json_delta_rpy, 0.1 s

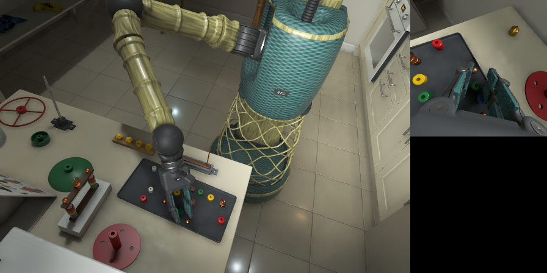R 830 -215 42, 44 38 -81, 66 -75 0, 31. Base. Camera 1188 -121 818, -65 -11 -75, -29 95 11

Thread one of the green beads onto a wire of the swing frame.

{"arm": {"position": {"x": 0.2, "y": -0.2, "z": -0.7}, "grip": 0.00}}
